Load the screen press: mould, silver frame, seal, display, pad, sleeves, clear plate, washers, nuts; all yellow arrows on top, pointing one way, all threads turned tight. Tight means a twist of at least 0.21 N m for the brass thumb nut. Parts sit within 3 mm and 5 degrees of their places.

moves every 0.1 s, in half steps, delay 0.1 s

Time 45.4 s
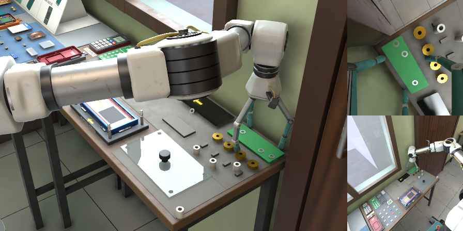C536 R556689493500600500408500540114t500437699i555532699m444532699e505591419

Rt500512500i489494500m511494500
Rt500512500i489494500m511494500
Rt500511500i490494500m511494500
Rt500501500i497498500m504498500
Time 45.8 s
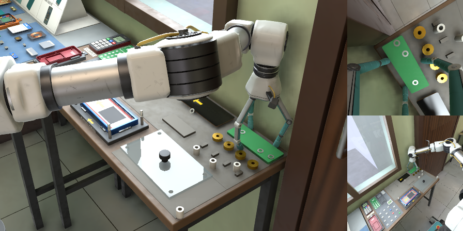C536 R556689493500600500408500540085t500453700i542525699m456525699e505591419

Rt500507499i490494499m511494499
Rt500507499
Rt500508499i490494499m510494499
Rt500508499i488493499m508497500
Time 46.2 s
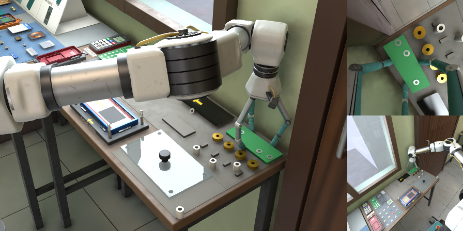C536 R556689493500600500408500540074t500458699i539523699m463520699e505591420

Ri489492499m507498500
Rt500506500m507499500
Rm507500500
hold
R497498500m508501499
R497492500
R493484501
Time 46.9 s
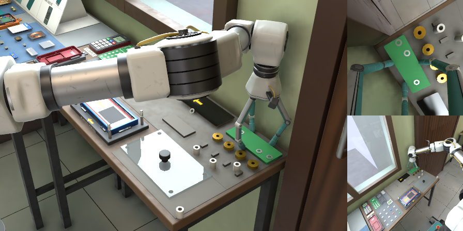C536 R556689493500600500408500540072t500460699i540523699m464520699e505591419

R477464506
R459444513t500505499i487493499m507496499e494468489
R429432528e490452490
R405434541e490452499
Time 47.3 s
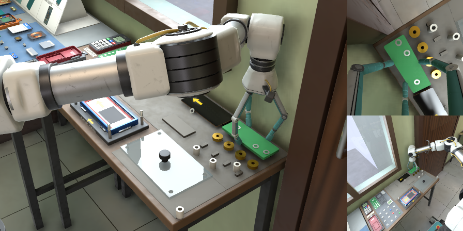C536 R551683494500600500408500540071t500461699i540523700m465518699e505586418

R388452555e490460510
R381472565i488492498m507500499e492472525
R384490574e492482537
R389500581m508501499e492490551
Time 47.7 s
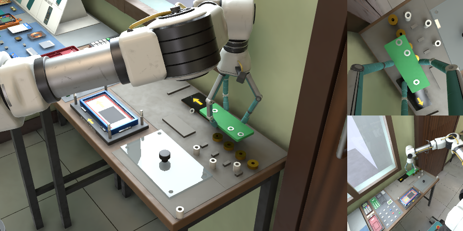C536 R534677504501600500408501540070t500461699i540523700m465518699e503580421

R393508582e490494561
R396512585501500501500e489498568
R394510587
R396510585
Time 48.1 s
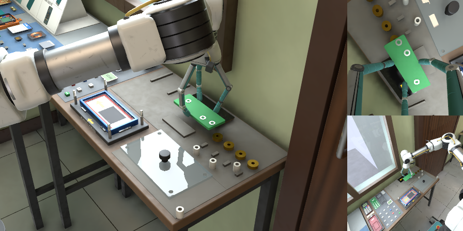C536 R517679518500600500408500540070t500461699i540523700m466519699e501578431

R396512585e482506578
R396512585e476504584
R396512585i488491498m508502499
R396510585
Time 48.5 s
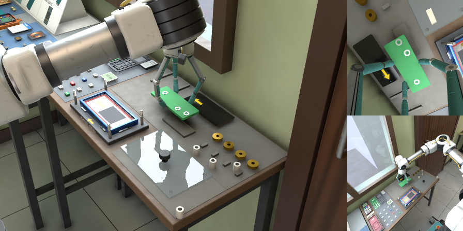C536 R501681531500600500408500540070t500461699i541523700m466519699e497578444

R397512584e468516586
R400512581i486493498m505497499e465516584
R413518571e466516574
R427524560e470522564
